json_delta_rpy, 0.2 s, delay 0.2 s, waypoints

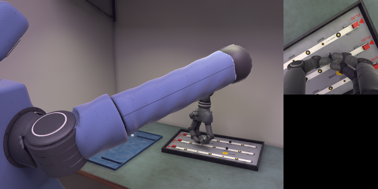R 861 -390 39, -9 6 -99, 57 82 0, 2, tips 0 -14 159, 15 12 161, -15 9 159. Base. Camera -411 -719 635, 86 44 -26, 44 -90 -3

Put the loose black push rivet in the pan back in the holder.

{"arm": {"position": {"x": 0.6, "y": 2.5, "z": 13.2}, "thumb": {"thumb_x": 0.0, "thumb_y": 5.0, "thumb_z": -3.0}, "index": {"index_x": 0.0, "index_y": -6.0, "index_z": -4.0}, "middle": {"middle_x": 0.0, "middle_y": -0.1, "middle_z": 0.0}}, "base": {"forward": 0.0, "left": -0.3, "turn_left": 0.0}}
